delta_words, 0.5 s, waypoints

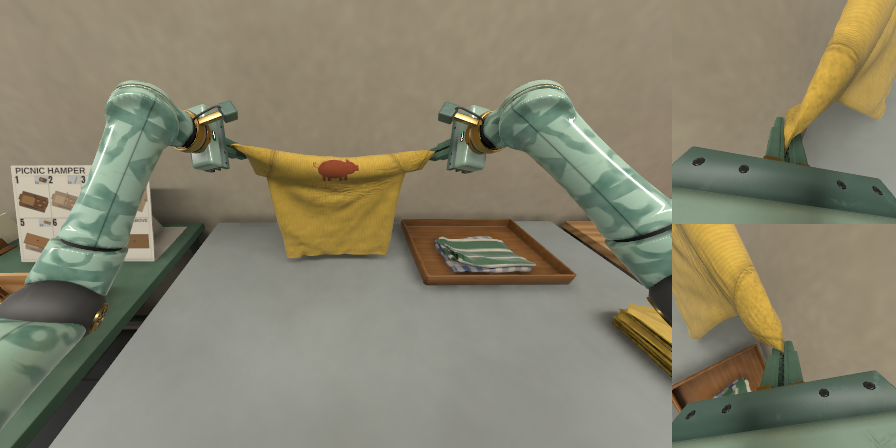R 233 162 525, -24 52 82, 13 -82 55, 3. L -224 161 529, 25 51 82, 14 82 -55, 3. Base. Head 0 34. Camera 1306, 0 57 82, 100 0 0

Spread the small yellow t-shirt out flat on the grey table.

R down 59 near 61 tipnear 7 ccw 1 close 2 L right 1 down 60 near 62 tipnear 7 cw 1 close 1 B500500500
